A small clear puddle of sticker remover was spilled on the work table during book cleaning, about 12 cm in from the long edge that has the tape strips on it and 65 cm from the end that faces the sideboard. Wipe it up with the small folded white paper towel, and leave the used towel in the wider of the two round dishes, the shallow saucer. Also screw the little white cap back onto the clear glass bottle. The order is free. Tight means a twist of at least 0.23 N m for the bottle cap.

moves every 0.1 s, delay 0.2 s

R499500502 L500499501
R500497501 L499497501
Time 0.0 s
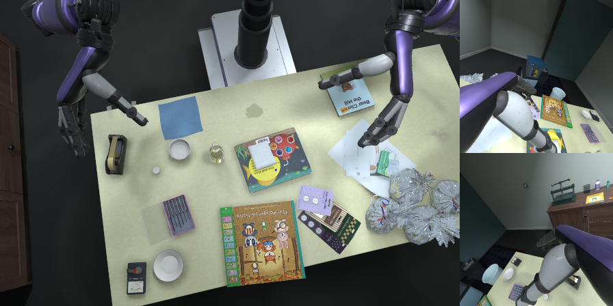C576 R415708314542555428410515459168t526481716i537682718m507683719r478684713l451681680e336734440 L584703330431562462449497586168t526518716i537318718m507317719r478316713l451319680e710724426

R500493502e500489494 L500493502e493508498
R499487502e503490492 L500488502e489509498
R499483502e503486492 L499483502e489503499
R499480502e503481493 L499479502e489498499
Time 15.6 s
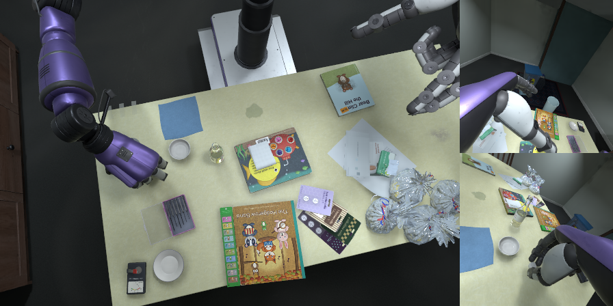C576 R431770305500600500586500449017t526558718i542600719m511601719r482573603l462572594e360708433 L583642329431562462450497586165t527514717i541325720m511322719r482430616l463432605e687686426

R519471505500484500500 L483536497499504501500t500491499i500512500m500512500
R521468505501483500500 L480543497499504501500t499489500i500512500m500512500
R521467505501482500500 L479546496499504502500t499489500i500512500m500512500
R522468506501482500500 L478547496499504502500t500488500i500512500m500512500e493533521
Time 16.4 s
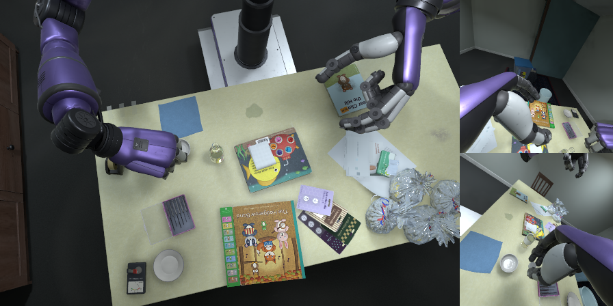C576 R448746309500600499600500497017t526558718i542600719m511601719r482573603l462572594e368702414 L567676326425560471462497592104t526485718i541357719m511353719r482430616l463432605e683707438

R523470506502482500500 L478546496499503502500t500501500i500501500m500501500e488524516
R523473505501482500500 L478546496499503502500t500496500i500505500m500504500r500499498l500499498e487522515
R523479506501483500500e532486465 L478547496499503502500t500498500i500501500m500502500r500499500l500500499e486521514
R523485506501483500500e528481467 L478547497499503501500t500494500i500503500m500503500r500500499e486519512
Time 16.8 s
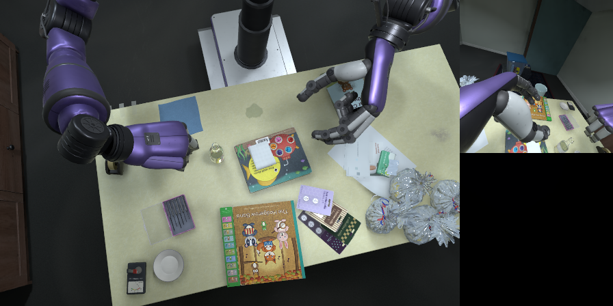C576 R458734311500600499597500525017t526558718i542600719m511601719r482573603l462572594e377697401 L558696324422558477469497595091t526478718i541362719m511360719r482430616l463432605e680717446

R524490506501483500500e526479469 L479547496499503501500t500498500i500498500m500499500r500500501l501500501e486518510
R523493505500483500500e526479470 L479547496499503502500e485516509
R524496505500483499500e528481473 L479547496499503502500e485514507
R524499506500483499500e529482474 L479546496498503501500e484512505
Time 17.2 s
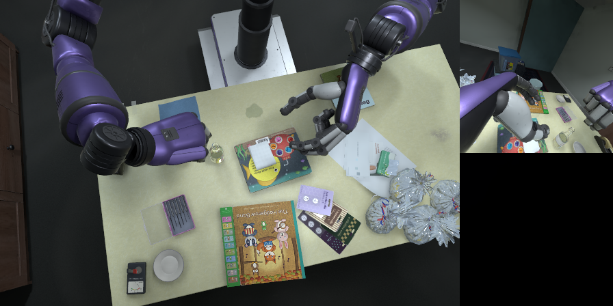C576 R468728313499600500587501550017t526558718i542600719m511601719r482573603l462572594e385690390 L548717322420557482477497597084t526473718i541364719m511363719r483430615l463432604e675725451

R524502506500483499500e530483475 L479546496499502501500e483511502
R523502506500483499500e531483476 L478546496499502501500
R522501506500485499500e531483477 L476544496499502501500
R519501505500487500500e528482480 L472541496499502501500
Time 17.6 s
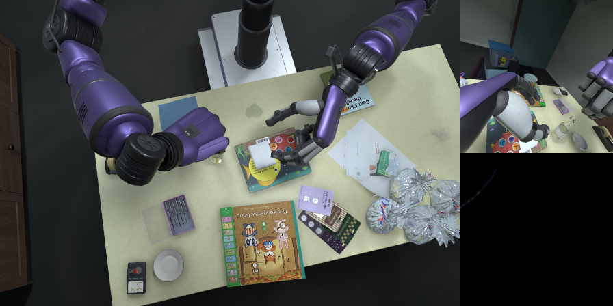C576 R478729315500600500569500572017t526558718i542600719m511601719r482573603l462572594e393682381 L538738320418555488484498599085t526474718i541363719m511362719r483429616l463431604e671730454

R514501504500490500500e524487485 L466537497499502501500
R508500503500494499500e520492488 L462532497499502500500
R503499502e515496492 L462525498499502500500
L464519499499501500500
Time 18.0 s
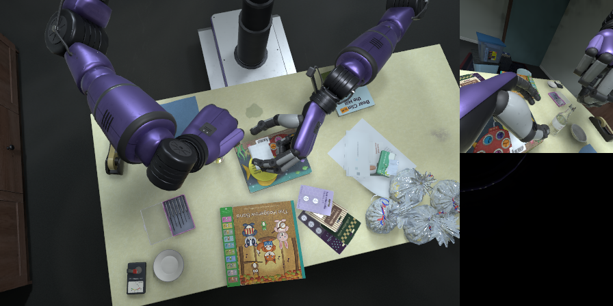C576 R486730316499600500554501584017t526558718i542600719m511601719r482573603l462572594e400675375 L524755318415553494492499600085t526474718i541363719m511362719r483429616l463431604e663732452

L472514500499500499500
L481510500
L491504500
L497500501500499500500
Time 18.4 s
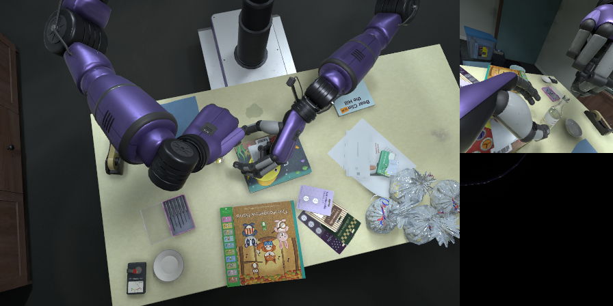C576 R486730316500600500554500584017t526558718i542600719m511601719r482573603l462572594e400674374 L510764317415553498497500600085t526474718i541363719m511362719r483429616l463431604e653732447

hold
hold
hold
L499499502
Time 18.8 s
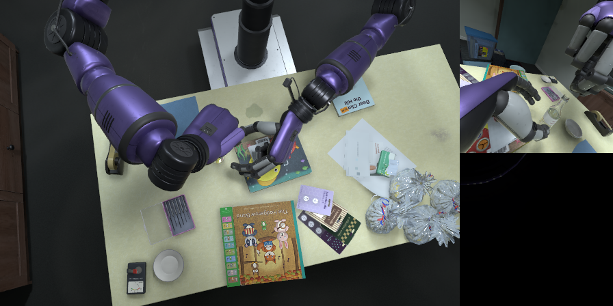C576 R486730316500600500554500584017t526558718i542600719m511601719r482573603l462572594e400674374 L509764317415553497496500600085t526474718i541363719m511362719r483429616l463431604e650733447

L499499503
Rt501506498i499499500 L498498504
hold
L499499502
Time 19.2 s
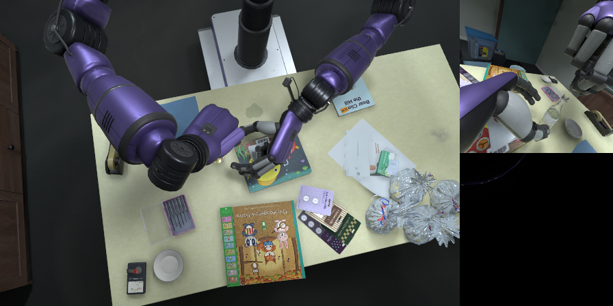C576 R486730316500600500554500584017t526558718i542600719m511601719r482573603l462572594e400674374 L509764317415553497496500600085t526474718i541363719m511362719r483429616l463431604e650733448

hold
hold
L490502501t500498500i500501500m500501500
L480506501t500494500i500503500m500503500r500500498l500500498
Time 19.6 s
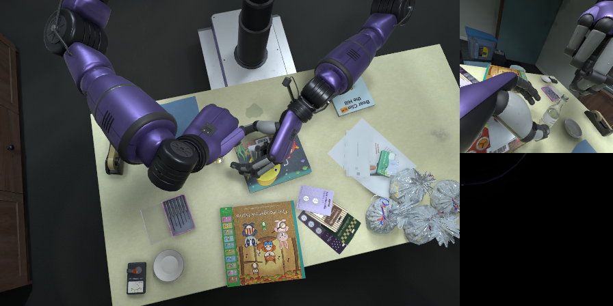C576 R486730316500600500554500584017t527558718i541602720m511601719r482573603l462572594e400674374 L509764317415553497496500600085t526474718i541363719m511362719r483429616l463431604e650734448

L474508501t500498500i500501500m500501500r500500499l500500499
R500500501 L475508500t500492499i500504499m500504499r500500497l500500497
R504502502 L477506500t500496500i500505500m500505500r500500501l501500501
R506505502e516497492 L480504500
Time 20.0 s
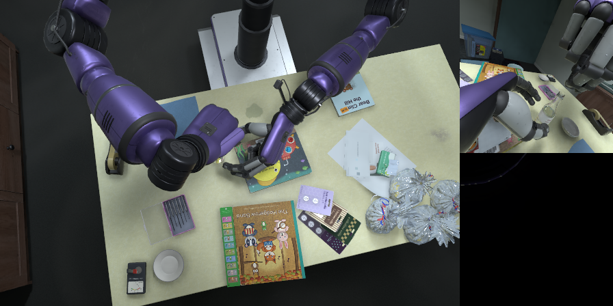C576 R486730316500600500554500584017t527558718i541602720m511601719r482573603l462572594e400674374 L502767317415552498497499600079t526470718i541365719m511364719r483430614l462431603e644734446

R507507502e515493491 L482503501t500497500i500504500m500504500
R506506501e514494492 L485501501t500499500i500501500m500501500
R504503502e514498493 L491500502t500491499i500505500m500504499r500500497l500500498
Lt500499500i500502500m500503500r500500501l500500501
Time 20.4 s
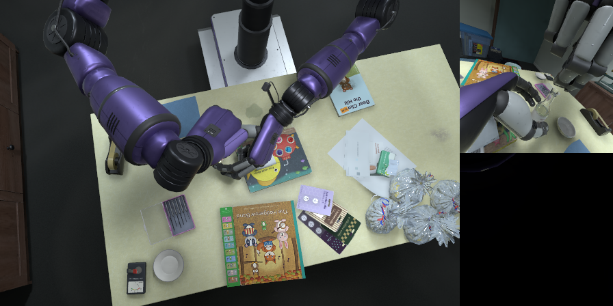C576 R488732316500600500554500584017t527558718i541602720m511601719r482573603l462572594e400673374 L493769316415552498497499600070t526465718i541370719m511369719r483430615l463431604e636735445

Lt500495500i500503500m500503500r500500499l500500499
R499499501 L500500502t500500501i500503500r500500502l501500501
Lt500491500i500511500m500509500
Lt500489500i500511500m500511500
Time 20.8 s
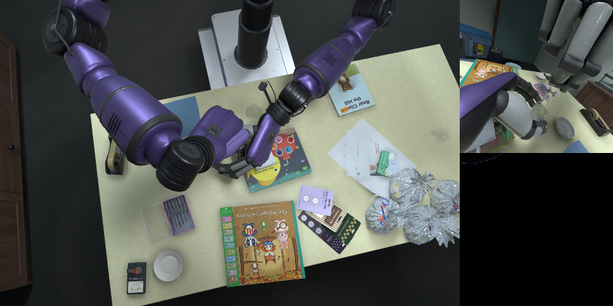C576 R490733316500600500554500584017t527558718i541602720m511601719r482573603l462572594e400672373 L491769316415553497496500600062t526461717i541373719m511373719r483430615l462432604e633735446

Li500510500m500511500
Lt500500499i500501500m500499500
Lt501490497i499505498m500503498r500500497l500500498
Rt499505499i500497499 Lt501479494i498509497m500508496r500500495l501500495
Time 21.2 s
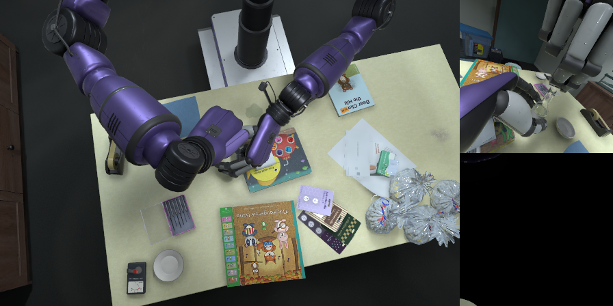C576 R489733316500600500554500584017t527558718i541602720m511601719r482573603l462572594e400672373 L491770316415553497496500600047t527455718i542383720m511381720r483430616l463432604e633736446

Lt502472493i498513497m500512496r500500495
Lr500500495l501499496
Li499513497m499512496r500499495l501499496
Lm499513496r500499495l501499496
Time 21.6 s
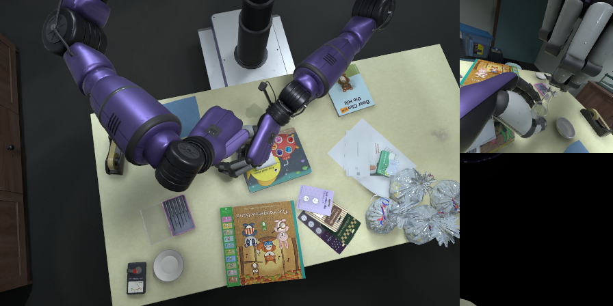C576 R489733316500600500554500584017t526558718i542601720m511601719r482573603l462572594e400672373 L491770316415553497496500600045t526453717i541383719m511381719r483430611l463431600e633736446

Lr500499495l501499496
Lr499499495l500499496
hold
Lt503474493r499499496l500499496
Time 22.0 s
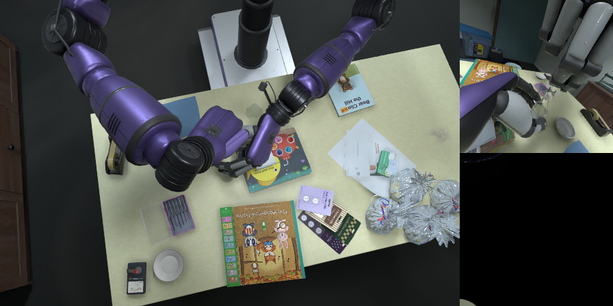C576 R489733316500600500554500584017t526558718i542601720m511601719r482573603l462572594e400672373 L491770316415553497496500600045t526453717i542383719m511381719r483429605l463430594e633736446

L499500502
L499501502r500498497l500498497
hold
L499501502r499497498l500499499
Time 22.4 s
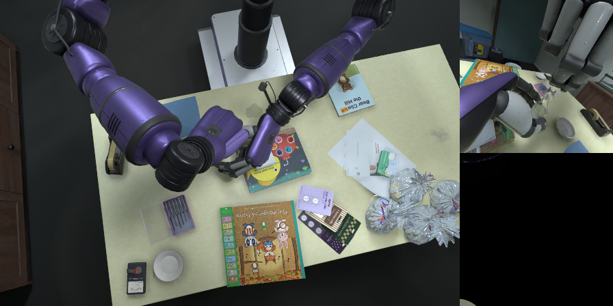C576 R489733316500600500554500584017t526558718i542601720m511601719r482573603l462572594e400672373 L491770316415553497496500600045t527453717i542383719m511381719r483428600l462428590e633736446

hold
hold
R501504500
R502509499
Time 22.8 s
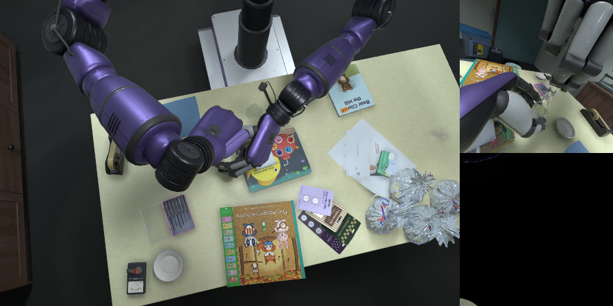C576 R489733316500600500554500584017t526558718i542601720m511601719r482573603l462572594e400672373 L491770316415553497496500600045t527453717i542383719m511381719r482426598l461427589e633736446

R501510500
R500508501
R500506502
R500506502
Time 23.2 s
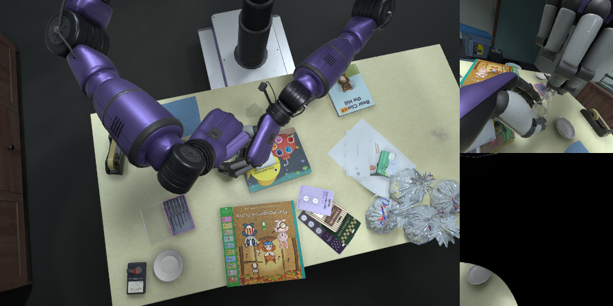C576 R490737316500600501554499584017t526558718i542601720m511601719r482573603l462572594e401673373 L491770316415553496496500600045t527453717i542383719m511382719r482426598l461427589e633736446

R500506501
R500506501500503500500
R500504501500520500500t502505499
R500500501499539500500e467508519
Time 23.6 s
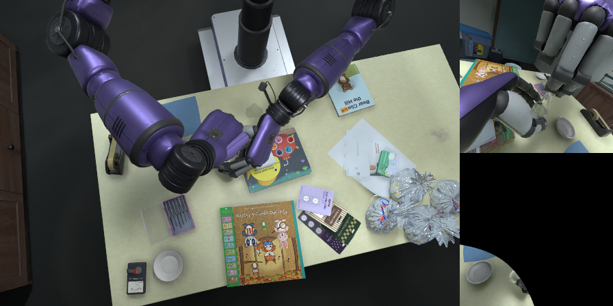C576 R490739316500600500555500584017t526558718i542601720m511601720r482573603l462572594e401674374 L491770316415553496496500600045t527453717i542383719m511382719r482426598l461427589e633736446

R498501502499546499500 L498501503500500499500
R497500501499545497500
R499500501499541495500
R499500501499537495500
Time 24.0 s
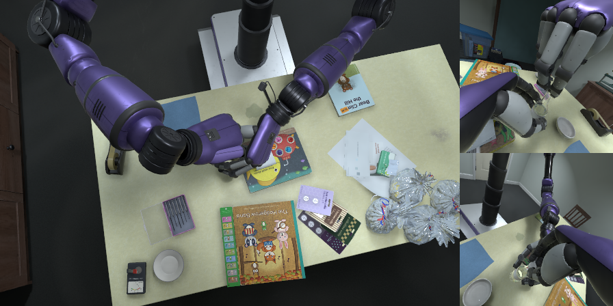C576 R490740316496600500591504542017t527557718i542601719m511601719r482573603l462572594e387676382 L491770316415553496496500600044t527453717i542383719m511381719r482426598l461427589e633736446

R498500501498534496500e473501523 L499501502
R499500501498532497500
R499500502498530497500
R499501502499528498500e491508512
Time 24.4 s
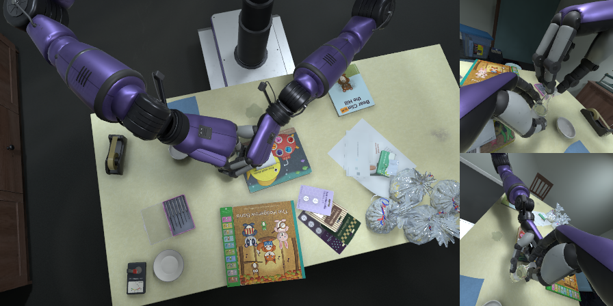C576 R490740315498600501599502486017t527557718i542601719m511601719r482573603l462572594e370676395 L491770316415553496496500600044t527453717i542383719m511381719r482426598l461427589e633735446

R499500502499528498500
R500501502499528499500
R500500502499527500500
R500501502499527500500
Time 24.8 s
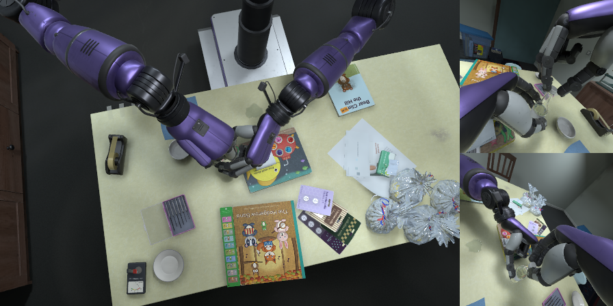C576 R490740316500600501582501443017t527557718i542601719m511601719r482573603l462572594e362676402 L491770316415553496496500600044t527453717i542383719m511381719r482426598l461427589e633735446

R500500501499529500500
R500500501500531501500
R500500501500532502500
R501500501500535503500
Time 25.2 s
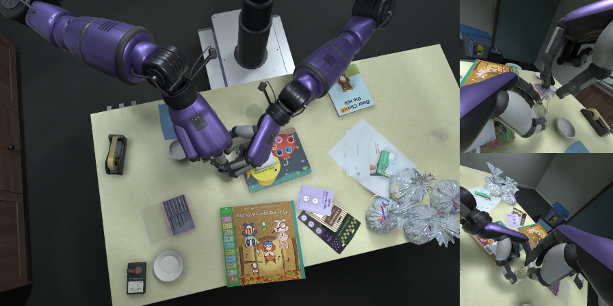C576 R489740316502600500549499413017t527557718i542601719m511601719r482573603l462572594e362679404 L491770316415553496496500600044t527453717i542383719m511381719r482426598l461427589e633735446

R501501501501540503500
R501501501501543503500
R502500501502543504500e571526464
R502500501502541505500e572517464
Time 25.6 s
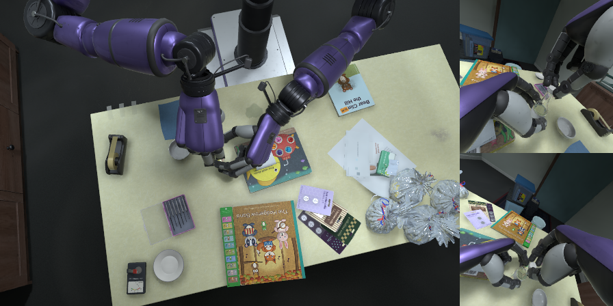C576 R489740316504600499492499400017t527557718i542601719m511601719r482573603l462572594e374689399 L491770316415553496496500600044t527453717i542383719m511381719r482426598l461427589e632736446

R502500500502526505500
R502500501502509505500
hold
hold
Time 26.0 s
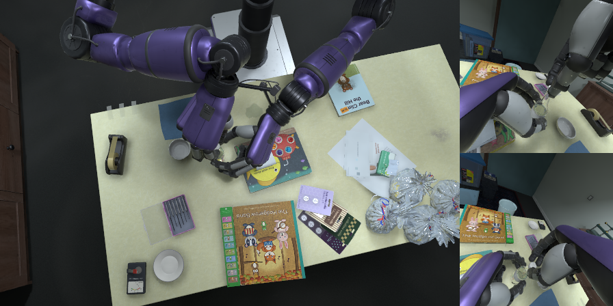C576 R490740316503600498445500416017t527558718i542601719m511601719r482573603l462572594e395698389 L491770316415553496496500600044t527453717i542383719m511381719r482426598l461427589e632735446

Rt500505499i500499500
R500499501t500502500m500499500
Rt500499500i500501500m500501500
Rt500498500i500502500m500502500
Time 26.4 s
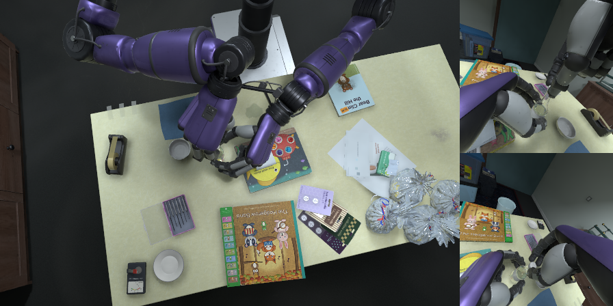C576 R490740316500600500446500416017t527558718i542601720m511601719r482573603l462572594e398698387 L491770316415553496496500600044t527453717i542383719m511381719r482426598l461427589e632735446

Rt500497500i500504500m500503500
Rt500496500i500504500m500504500
Rt500491500i500512500m500513500r500499503l501498504
Rt500494500m500511500r500498508l501497505
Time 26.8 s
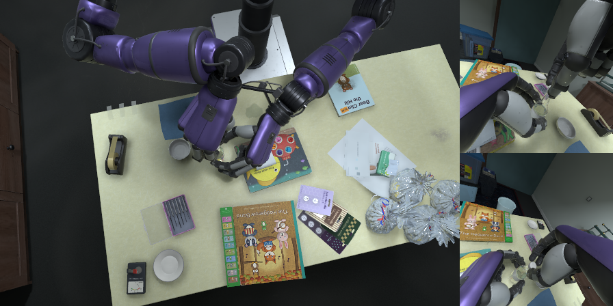C576 R490740316500600500446500416023t526555718i542604720m511603720r482573603l462572594e398698387 L491770316415553496496500600044t527453717i542383719m511381719r482426598l461427589e632735446

Rr500498508l501497505
Rr500499507l501498505
Rl501500503 Lt501474493i498514496r500499499
Rt500501500r500500503l501500503
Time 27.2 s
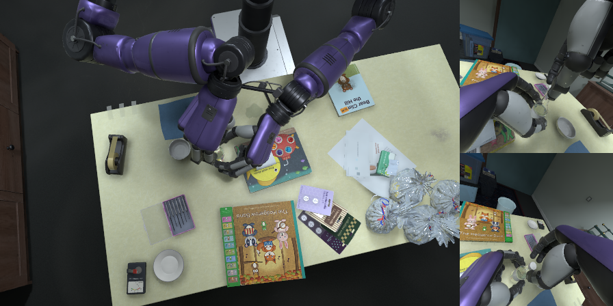C576 R490740316500600500446500416040t526548718i542615720m511615720r483571610l462569599e398698387 L491770316415553496496500600044t527453717i542383719m511381719r482426598l461427589e632735446

R500499501500498500500r500500502l501501502e500497497
R500500501500482500500e479489504
R499501501500464500500
R497500501500455499500l500500501
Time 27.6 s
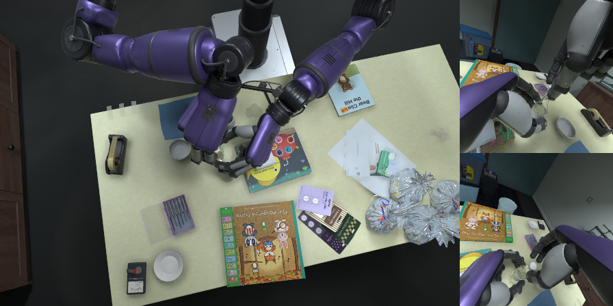C576 R490741316500600500450500413040t526549718i542615720m511615720r483570615l463568603e397697387 L491770316415553496496500600044t527453717i542383719m511382719r482425598l461427589e632736446

R498499502500453497500e443473527
R499498501500458496500
R498497501499463495500
R498498501499466494500
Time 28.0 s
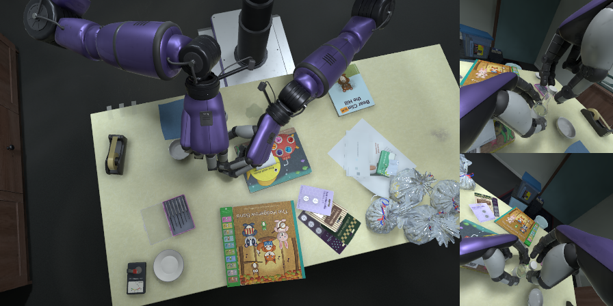C576 R489742316495600502516502401040t526549718i542615720m511615720r483570615l462568604e376687395 L491770316415553496496500600044t527453717i542383719m511382719r482425598l461427589e632736446

R498498501499470494500
R498498501499473495500
R498499500499473496500e494490501
R498499500499473496500
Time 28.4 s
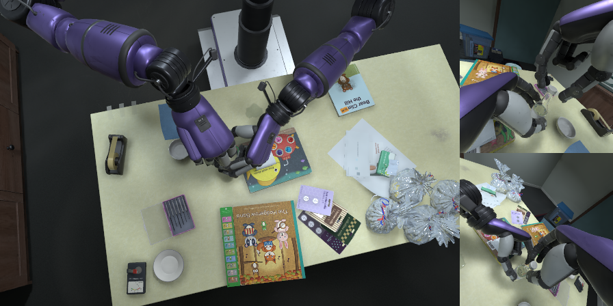C576 R489742316497600501563503422040t526549718i542615720m511615720r483570615l462568604e363678402 L491770316415553496496500600044t527453717i542383719m511382719r482425598l461427589e632736446

R498498499500474497500e506495491
R499499500500475497500
R500499500500474498500
R500500501501472499500
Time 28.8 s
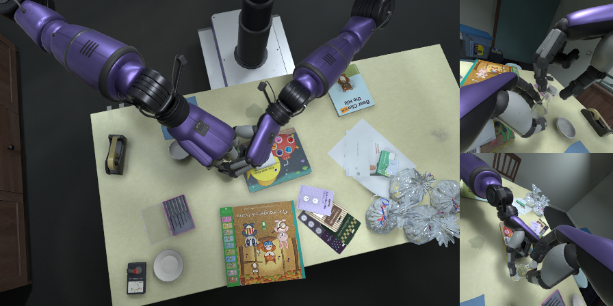C576 R489742316499600500590501457040t526549718i542615720m511615720r483570615l462568604e361672402 L491770316415553496496500600044t527453717i542383719m511382719r482425598l461427589e632736446

R499500500501472499500
R500500500501470500500
R500500501501466501500
R501500501501469501500
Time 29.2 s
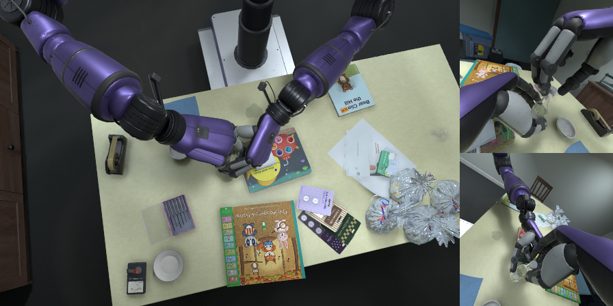C576 R489742315501600499600499500040t526549718i542615720m511615720r483570615l462568604e367674397 L491770316415553496496500600044t527453717i542383719m511382719r482425598l461427589e632736446

R501499500501483502500t500507500i500494500m500494500
R500500501
Rt500507500i500494500m500494500
Rt500506500i500494500m500494500
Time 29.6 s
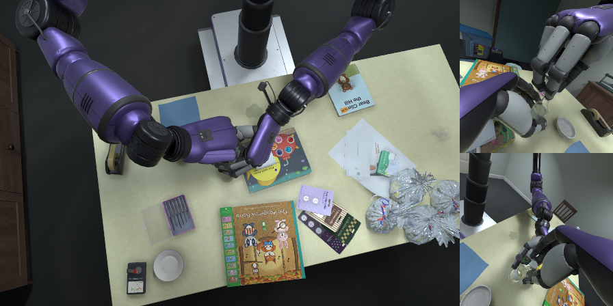C576 R489742315502600500593499536034t526552718i542612720m511612720r483570615l462568604e378676388 L491770316415553496496500600044t527453717i542383719m511382719r482425598l461427589e632736446

Rt500506500i500494500m500494500
R500499501500500500500t500506500i500493500m500494500
Rt500501499i499493499m500494499
Rt500508497i499496498m500496498r500500499l501500499
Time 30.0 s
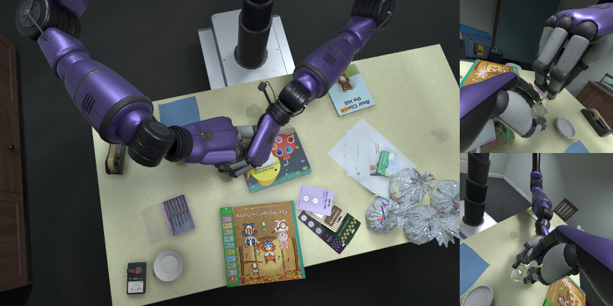C576 R489742315500600500594500535020t526559718i542605720m511605720r483570615l462568604e379676387 L491770316415553496496500600044t527453717i542383719m511382719r482425598l461427589e632736446

Rt501519494i498492497m499493496r500501495l501501496
R499499501t503530490i498489495m499489494r500500495l501501495
R499498501500505500500t503530490i497487495m499488494r500500495l501501496
R500498502500519500500r500500495l501501496e490499507
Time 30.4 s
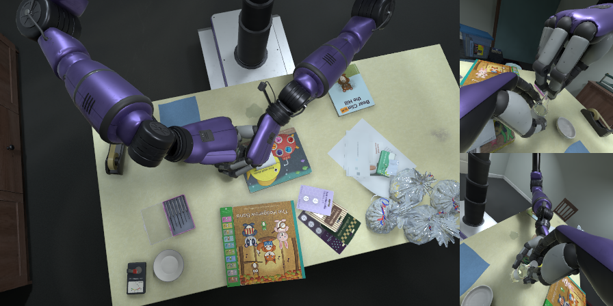C576 R489743316500600500594500535016t526561718i542602719m511603719r483571613l463569602e379676387 L491770316415553496496500600044t527453717i542383719m511382719r482425598l461427589e632736446

R500498502499533500500i497487496r500501495l501501496
R499498502499536499500r500501495l501501496
R499498503499532498500r500501495l500501496
R499498502498529498500
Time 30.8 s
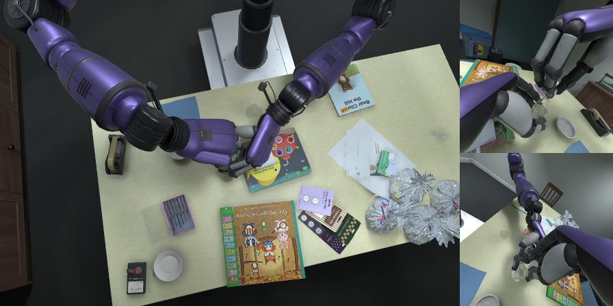C576 R489743316498600501600502508014t526562717i541602719m510603719r483571607l463570597e372674392 L491770316415553496496500600044t527453717i542383719m511382719r482425598l461427589e633736446

R500498503498528498500r499501495l500501496
R500498503499528498500e495507509
R500498502499527499500r499502497l500501497
R501498502499527500500
